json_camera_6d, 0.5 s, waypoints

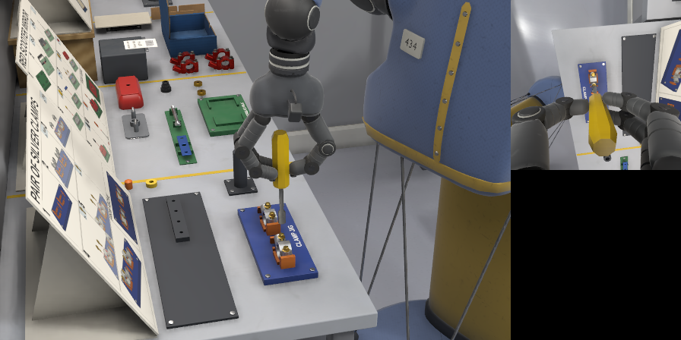R 42 6 1313, -4 88 48, -100 0 -7, 18, tips 0 -21 158, 15 19 160, -15 20 160. Base. Camera 813, -2 -87 -49
{"arm": {"position": [0.042, 0.006, 1.313], "rotation": [0.060, 0.483, -0.873, -0.997, -0.004, -0.071], "gripper": 0.018, "thumb": [0.000, -0.021, 0.158], "index": [0.015, 0.019, 0.160], "middle": [-0.015, 0.020, 0.160]}, "base": [0.000, 0.000, 0.000]}

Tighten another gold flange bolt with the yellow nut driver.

{"arm": {"position": [0.043, 0.025, 1.321], "rotation": [0.037, 0.491, -0.870, -0.998, -0.023, -0.055], "gripper": 0.004, "thumb": [0.000, -0.017, 0.157], "index": [0.015, 0.016, 0.158], "middle": [-0.015, 0.017, 0.159]}, "base": [0.000, 0.000, 0.000]}
